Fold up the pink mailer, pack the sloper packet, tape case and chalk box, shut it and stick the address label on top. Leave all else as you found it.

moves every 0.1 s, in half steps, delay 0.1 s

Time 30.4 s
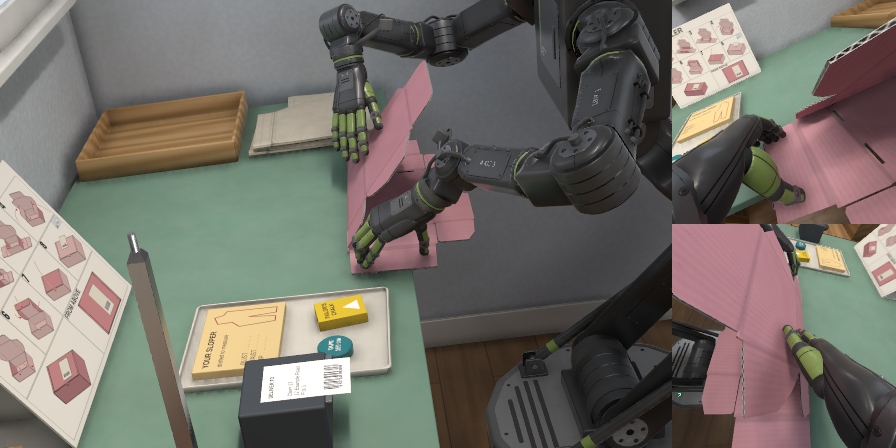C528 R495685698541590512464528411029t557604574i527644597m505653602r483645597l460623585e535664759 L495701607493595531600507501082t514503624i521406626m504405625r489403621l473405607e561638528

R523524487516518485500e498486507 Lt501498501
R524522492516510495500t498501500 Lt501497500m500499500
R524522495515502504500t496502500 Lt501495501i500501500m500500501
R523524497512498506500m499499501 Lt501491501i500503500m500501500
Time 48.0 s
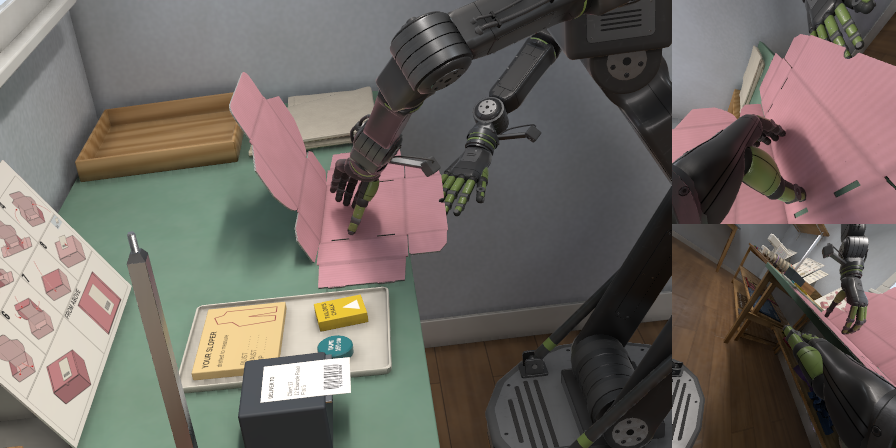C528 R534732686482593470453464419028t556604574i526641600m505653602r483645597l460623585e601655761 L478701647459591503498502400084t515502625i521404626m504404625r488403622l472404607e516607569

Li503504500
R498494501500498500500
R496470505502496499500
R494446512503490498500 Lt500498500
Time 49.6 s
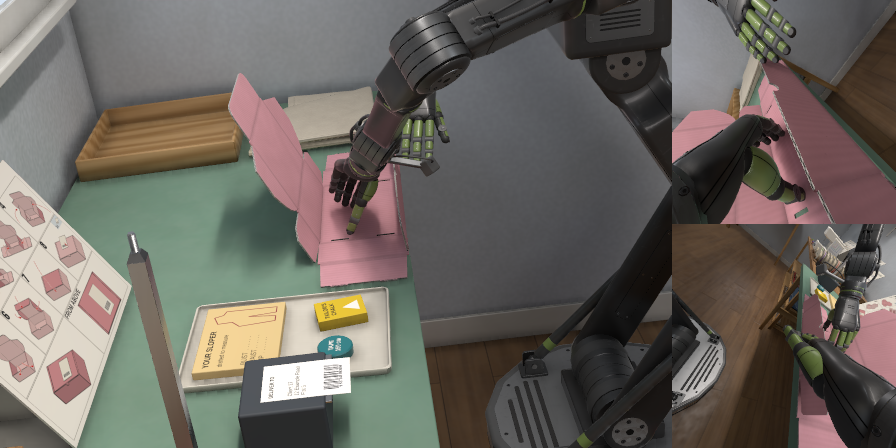C528 R516697697499600501481501402028t556604574i526641600m505653602r483645597l463623585e570642774 L477702647459591502499502400084t515502625i520403625m504404625r488403622l472404607e516607569

R458480497539498498500l497500500
R462484496538500497500l501499501
R462492493536502495500r496500500l501499502 Li505507502
R467502493534502495500r495499500l501499501
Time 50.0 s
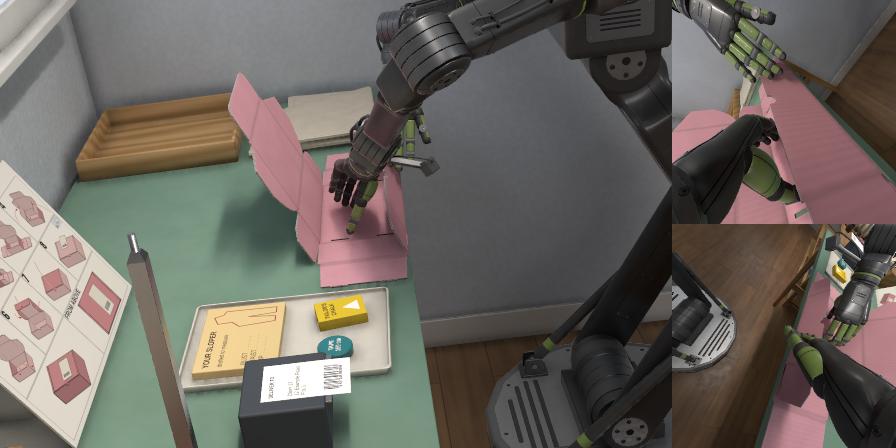C528 R507691698499596528484528405028t556604574i526641600m505653602r488646596l459625583e555645765 L477701647459591503498502400083t515501624i520403625m504404625r488403622l472404607e516607569

R475514494524502495500r494499501l501498502
R485524496515502496500r494498502 Lt502500500i505506501
hold
R497518500r490497504
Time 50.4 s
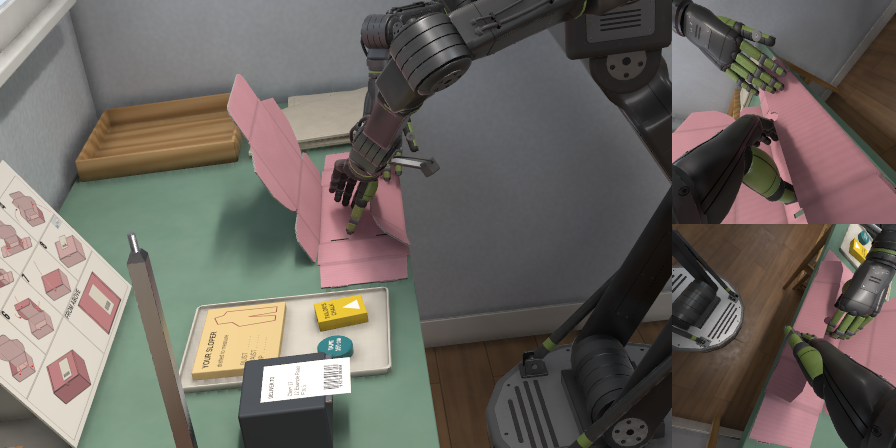C528 R502692697501591542484542411028t556604574i526641600m505653602r491647594l460623585e546646758 L477701647459591503498502400082t515501624i521404626m504404625r488403622l472404607e516607569

Rm499500500r489496505
Rr488496505 Lt501500501
Rr487495506
Rm499500500r486494506 Lt501501500
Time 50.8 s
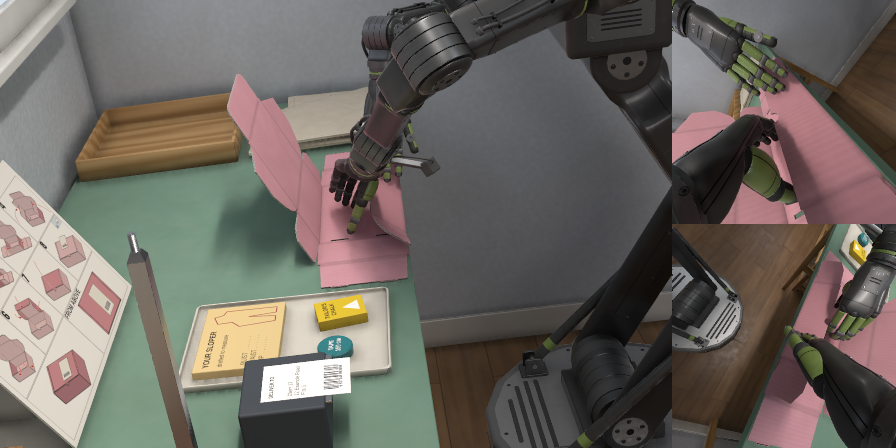C528 R502692697500591541485541410028t556604574i526641600m505653602r490647594l460623585e547646758 L477701647459591503498502400082t515501624i521405626m504404625r488403622l472404607e516607569

Rm499500500r485494506 Li505504501
Rr485493507
Rr484493507 Li505504500
Rr484493507 Lt501501500
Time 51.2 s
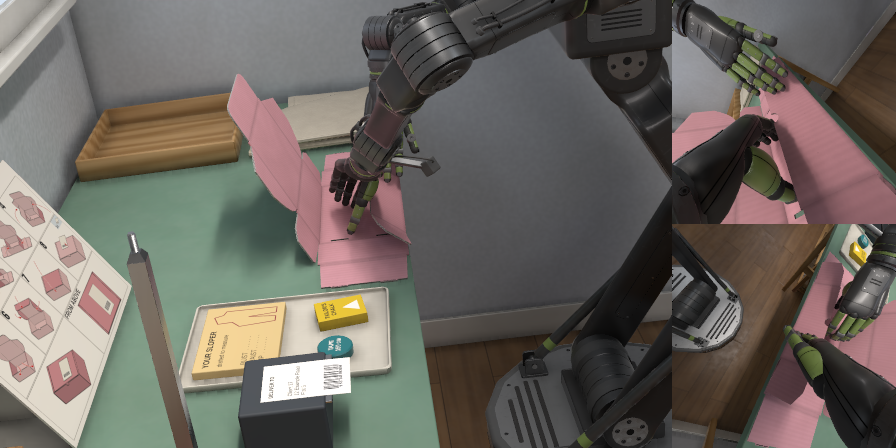C528 R502692697500591541485541410028t556604574i526641600m504653602r489646595l460623585e547646758 L477701647459591503499502400083t515502625i521404626m504404625r488403622l472404607e516607569

Rr483493507
Rr483492507 Lt501501500
Rr482492506
R500512503509508496500r481493505
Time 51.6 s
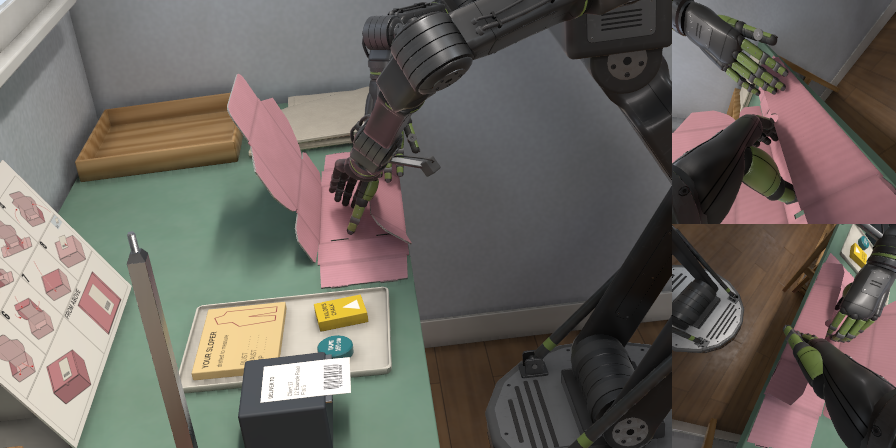C528 R502692696499591541486540410028t556604574i526641600m504653602r487646596l460623585e547646758 L477701647459591502499502400083t515502625i521404625m504404625r488403622l472404607e516607569

R522496506498508497500r481491506 Lt501502500
R543484510484508499500r481491507
R550494510474506502500m501500500r487492505
R553510510468504504500r496497502 L507516492494500499500i504505502
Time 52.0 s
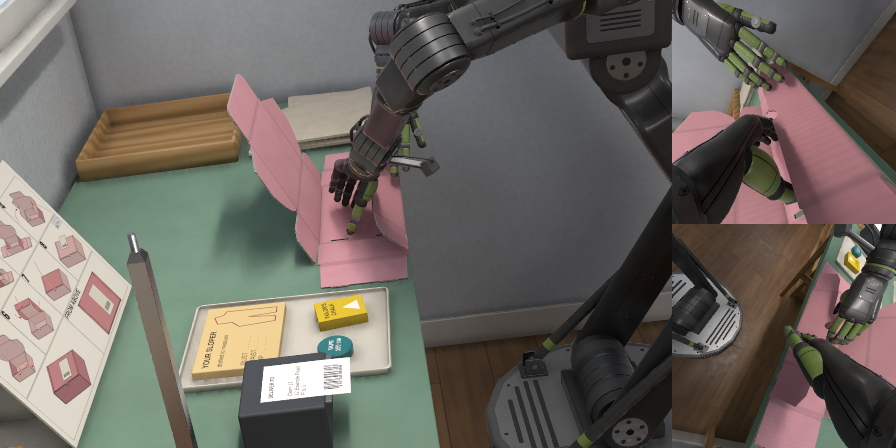C528 R507690697499594534485534407028t556604574i526641600m504653602r470640601l460623585e552645763 L477701647459591503498502400084t515503625i522404625m504404625r488403622l472404607e516607569

R556518531466504505500r500499502l500500501
R557516555465502507500r503500501
R557510572467504503500r504500501l501500500 Lt501500499
R554502577473510498500r508503497l500501499
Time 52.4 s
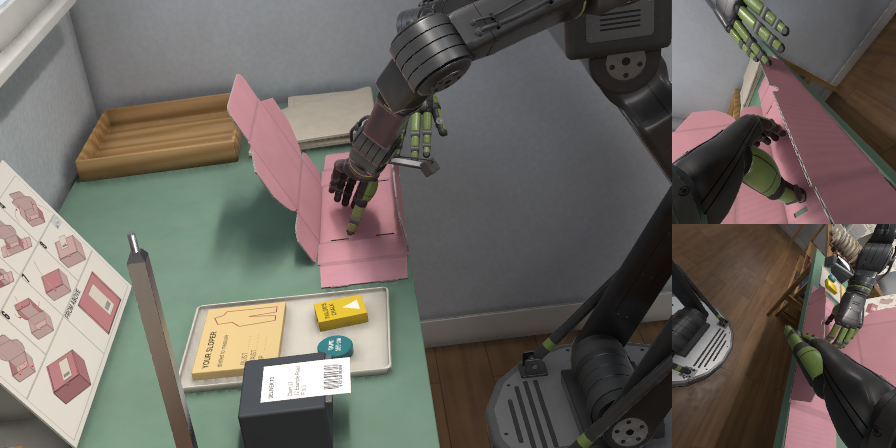C528 R518693703495599510483509402028t556604574i526641600m505653602r469639602l459623585e571636778 L477701647459591503499503400085t515503625i522404626m504404625r488403622l472404607e516607569

R540488565491514492500r507507493 Lt500499500
R523478550508514487500r507508492 Li503505501
R517472540512514483500r506506494l500501498
R517474535512514486500 Li504504500
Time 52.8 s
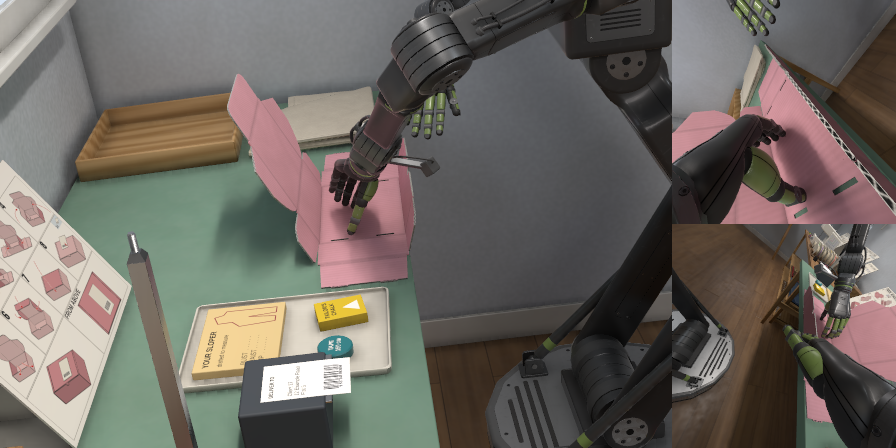C528 R527691717500600502474501403028t556604574i526641600m505653602r478640603l460624585e580616788 L477701647459591503499503400085t516503624i521404626m504404625r488403622l472404607e516607569

R510484523508508491500r502503496 Lt500499500
Rr501502497l500501499
R500498500r500501499 Lt500498500i504505501
Rr500500499
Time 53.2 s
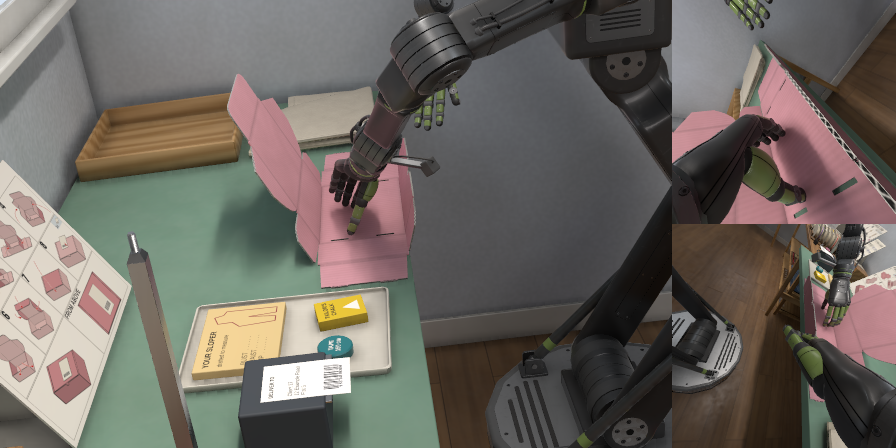C528 R529688722507600507469509405028t556604574i526641600m505653602r482642601l460622587e581609790 L477701647459591503499502400085t515503624i521404625m504404625r488403622l472404607e516607569

R508498501r500501499l500501498 L505510494
R533496510500494500500r500502497 L505492496
R550494517500490500500 L513476500496500498500t500498501
R538494511500492500500l500501499 L541474514497498492500t500500501
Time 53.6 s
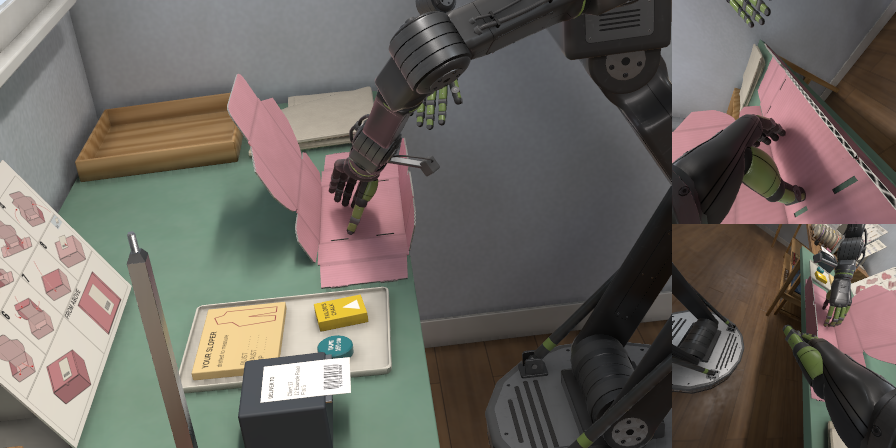C528 R531688723507599507470509405028t556604574i526641600m505653602r482644599l460622586e581605790 L477701646459591502499501400083t515502624i523405626m504404625r488403622l472404607e516606569

Rr500499500 L569482528498496484500t500501500i498498500
Rr500499500 L583494537499498478500i496496499
Rr500503495l499502498 L582498536500500477500
L570500522501500484500e494498515
